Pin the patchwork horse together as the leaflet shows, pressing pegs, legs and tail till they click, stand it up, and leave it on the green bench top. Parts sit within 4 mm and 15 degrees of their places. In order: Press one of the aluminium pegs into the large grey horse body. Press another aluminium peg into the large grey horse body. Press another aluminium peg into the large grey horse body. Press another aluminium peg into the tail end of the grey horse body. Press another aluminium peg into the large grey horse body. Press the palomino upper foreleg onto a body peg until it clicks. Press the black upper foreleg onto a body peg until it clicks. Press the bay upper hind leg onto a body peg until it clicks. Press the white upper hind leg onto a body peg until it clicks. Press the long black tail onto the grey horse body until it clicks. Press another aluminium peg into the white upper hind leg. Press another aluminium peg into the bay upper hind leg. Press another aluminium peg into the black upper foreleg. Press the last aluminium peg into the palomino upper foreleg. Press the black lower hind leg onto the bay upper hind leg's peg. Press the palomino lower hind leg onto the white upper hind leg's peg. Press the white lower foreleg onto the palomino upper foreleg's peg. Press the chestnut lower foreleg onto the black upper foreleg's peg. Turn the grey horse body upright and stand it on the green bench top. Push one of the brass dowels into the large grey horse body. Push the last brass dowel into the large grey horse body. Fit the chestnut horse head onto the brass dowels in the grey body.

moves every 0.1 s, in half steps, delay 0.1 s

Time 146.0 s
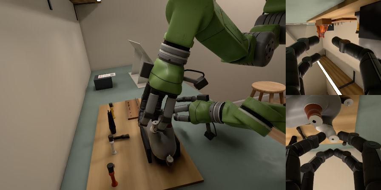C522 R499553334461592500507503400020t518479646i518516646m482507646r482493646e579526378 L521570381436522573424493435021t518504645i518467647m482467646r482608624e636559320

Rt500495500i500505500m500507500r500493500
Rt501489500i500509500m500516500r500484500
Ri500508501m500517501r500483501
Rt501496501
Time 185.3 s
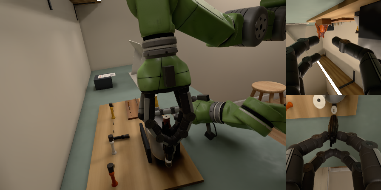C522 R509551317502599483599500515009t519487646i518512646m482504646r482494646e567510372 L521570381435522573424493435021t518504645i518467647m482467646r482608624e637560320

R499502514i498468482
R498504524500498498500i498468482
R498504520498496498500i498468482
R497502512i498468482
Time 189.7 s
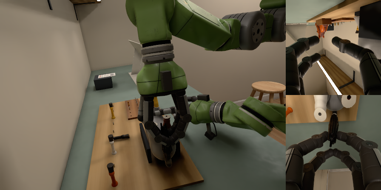C522 R508554321503598482599500516009t519487646i518512646m482504646r482494646e567512374 L521570381435522573424493435021t518504645i518467647m482467646r482608624e637560320

Ri498469482
Ri498469482
R500508502i498469482
R500506502i498469482
R500504502i498469482
R500496500t500522489i498469482
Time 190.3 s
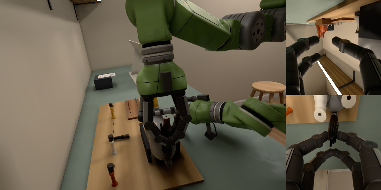C522 R508554321503598483599500516009t519487646i518512646m482504646r482494646e567513374 L521570381435522573424493435021t518504645i518467647m482467646r482608624e636560320

Ri498469482
R502502502498502500500i498469482
R500506502496502500500i498469482
R498508502496500502500i498469482
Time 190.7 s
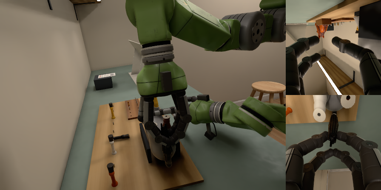C522 R509554321503598482599500516009t519487646i518512646m482504646r482494646e567513374 L521570381435522573424493435021t518504645i518467647m482467646r482608624e637560320

R498506500496500502500i498469482
R500508500496500500500i498469482
R500506500496500500500i498469482
R500506502496500500500i498469482
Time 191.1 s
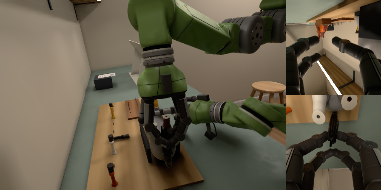C522 R508556321503598479599501516009t519487646i518512646m482504646r482494646e568515375 L521570381435522573424493435021t518504645i518467647m482467646r482608624e637560320

R500508502i498469482
R500508500498500498500i498469482
R500510500498500498500i498469483
R500510500i498469483
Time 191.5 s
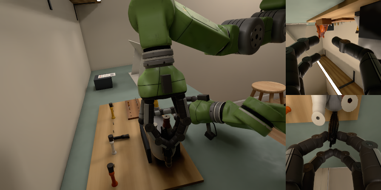C522 R508556321503597477599501516009t519487646i518512646m482504646r482494646e568516376 L521570381435522573424493435021t518504645i518467647m482467646r482608623e636560320

Ri498469483
R500508500i498469483
Ri498469483
R500508500502500498500i498469483
R498500500500500500500i498469483 L498500500500500500500
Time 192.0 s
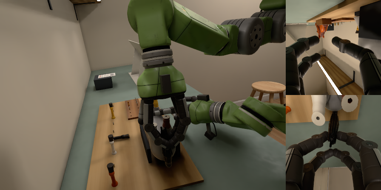C522 R508556321503597477599501515009t519487646i518512646m482504646r482494646e568516376 L521570381436522573424493435021t518504645i518467647m482467646r482608623e636560320

Ri498469483
Ri498469483 L500498502
Ri498469483 L504500502
Ri498469483
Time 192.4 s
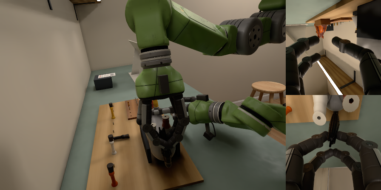C522 R507556321503597477599501515009t519487646i518512646m482504646r482494646e568516376 L520570381435522573424491435021t518504645i518467647m482467646r482606626e636560320

Ri498469483 L506504500504502494500
R502502500i498469483 L508510501507504493500
Ri498469483 L510516501507506491500
Ri498469483 L512522501507506489500
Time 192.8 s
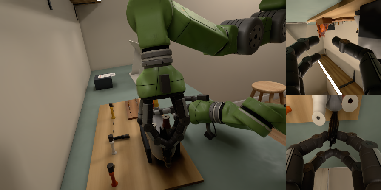C522 R508556321503597477599501515009t519487646i518512646m482504646r482494646e568516376 L521570381437521575423494437021t518504645i518467647m482467646r482607625e636560320

Ri498469483 L512526501507506487500
Ri498469483 L510528501509504485500
Ri498469483 L510530501509502485500
Ri498469483 Lr500497503
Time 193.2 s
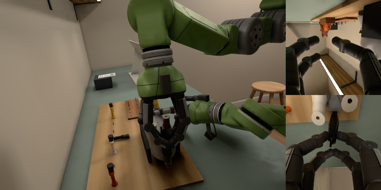C522 R508556321503597477599501516009t519487646i518512646m482504646r482494646e568516376 L522570381440521577421495440021t518504645i518467647m482467646r482610622e635560320

Ri498469483
Ri498469483 Lr500497503
Ri498469483
Rt500511495i499483493m500484492r500516492
Rt500499500i500499500m500499500r500501500 Lr500498502
Ri500501500m500501500r500499500
Rt500499500i500502500m500501500r500499500
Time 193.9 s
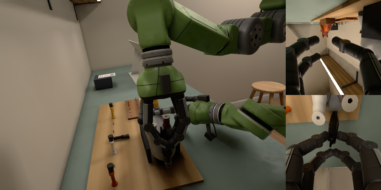C522 R508556321503597477599501516010t519486646i518512646m482504646r482493646e568516376 L522570381440521577420494440021t518504645i518467647m482467646r482610622e635560320

Rt500499499m500501499r500499499
Rt500498500i500502500m500502500r500498500
Rt500491500i500508500m500512500r500488500
Ri500509500m500514500
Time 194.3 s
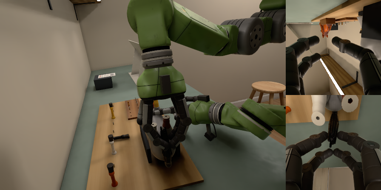C522 R508556321503597477599501516015t519484646i518515647m482507646r482491646e568516376 L522570381440521577420494440021t518504645i518467647m482467646r482610622e635560320

Rt500495500i500505500
Rt500501500r500495500
hold
hold
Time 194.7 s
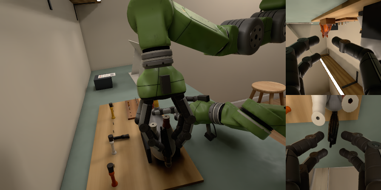C522 R508556321503597477599501516028t519477646i518522647m482520646r482480646e568516376 L522570381440521577420494440021t518504645i518467647m482467646r482610622e635560320

hold
hold
R500496500
R500490500
R500478500
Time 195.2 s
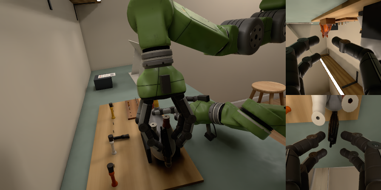C522 R508556321503597477599501515026t519479646i518521646m482521646r482479646e568516376 L522570381440521577420494440021t518504645i518467647m482467646r482610622e635560320

R500464502
R502464502
R502476502
R502490502
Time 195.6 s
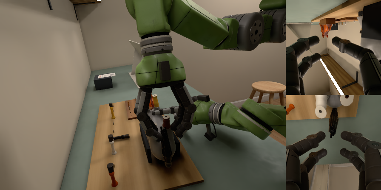C522 R508549321503597477599501515026t519479646i518521646m482521646r482479646e567512376 L522570381440521577420494440021t518504645i518467647m482467646r482610622e635560320

hold
hold
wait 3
R500502502
hold
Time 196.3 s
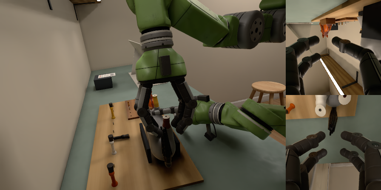C522 R508548321503597477599501515026t519479646i518521646m482521646r482479646e567512376 L522570381440521577420494440021t518504645i518467647m482467646r482610622e635560320

hold
hold
R498500498t499504500i500495500m500496500r500505500
hold
R500500498i500495500m500496500
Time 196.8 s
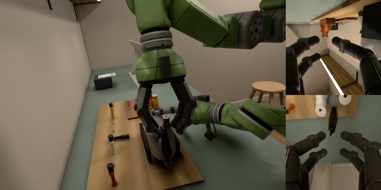C522 R508548321503597477599501516023t519481646i518519647m482519646r482481647e567512376 L522570381440521577420494440021t518504645i518467647m482467646r482610622e635560320

Rt500504500i500495500m500496500r500505500
Rt500504500i500495500m500496500r500505500
Ri500495500m500496500r500505500
Rt500504500i500495500m500496500r500505500
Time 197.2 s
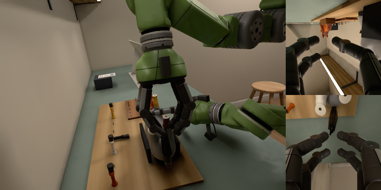C522 R508548320503597477599501516012t518486646i518514647m482515646r482487647e567512375 L522570381440521577420494440021t518504645i518467647m482467646r482610622e635560320

Rt500504500i500495500m500496500r500505500
Ri500495500m500496500r500505500
Rt500504500i500495500m500496500r500505500
R498504500t500504500i500495500m500495500r500505500
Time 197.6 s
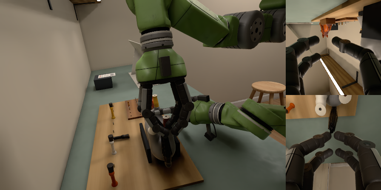C522 R508548320503597477599501516002t518490646i518508647m482510646r482492647e567512375 L522570381440521577420494440021t518504645i518467647m482467646r482610622e635560320

R498508500m500495500
R500512502t500499501i500499500m500497500r500501500
R500514502t500505498i500491495m500492496r500509495
R500518504
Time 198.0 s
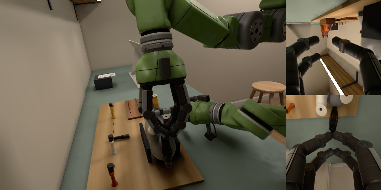C522 R508549320502597477599501516000t518492646i518506647m482508647r482494647e567512375 L522570381440521577420494440021t518504645i518467647m482467646r482610622e635560320

R502522506
R502526506
R504530504
R504536504
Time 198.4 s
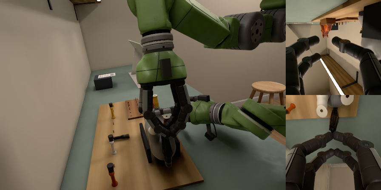C522 R508549321501597477599502516000t518493645i518506646m482507646r482495646e567513376 L522570381440521577420494440021t518504645i518467647m482467646r482610621e635560320

R504540504
R502540504
hold
hold
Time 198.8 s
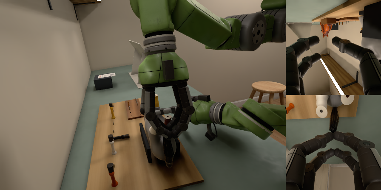C522 R509550320501597477599503516000t518494645i518507646m482507646r482495646e568514376 L523570381440521577420494440021t518504645i518467647m482467646r482610621e635559320

R498526506t501502500i500492498m500495498r500506498
R496516506t500501500i500497499m500498499r500502499
R496508504t500499500i500501500m500501500r500499500 L504528500
R496502504t500498500i500501500m500501500r500499500
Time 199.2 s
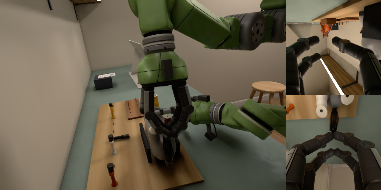C522 R509549321502597477599502516000t518494645i518508646m482508646r482495646e568513376 L522570381441521577420494440021t518504645i518467647m482467646r482610622e635560320

R496496504t500497500i500502500m500502500r500498500
R498492502t500497501i500502500m500502500r500498500
R498486502t500494501i500506500m500506500r500493500
R500480502t501489501i500511500m500511500r500487500
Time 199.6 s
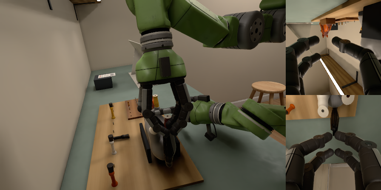C522 R508548321503597477599501515005t518490645i518511646m482511646r482492646e567512376 L522570381440521577420494440021t518504645i518467647m482467646r482609622e635560320

R500476502r500488500
R500478500t501493501r500491500
R500486500
hold
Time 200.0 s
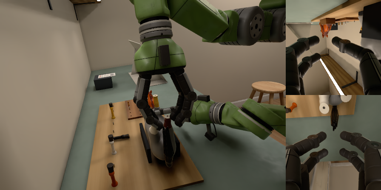C522 R508543321503597477599501515024t519480646i518520646m482520646r482481646e567509376 L522570381440521577420494440021t518504645i518467647m482467646r482609622e635560320

Rt500499500m500501500
hold
Rt500499500r500499500
Rt500492503i500508503m500508503r500492503
Rt500475505i500525505m500525505r500475505
Rt500460503i500542503m500542503r500458503
Rt500457498i500545498m500545498r500455498
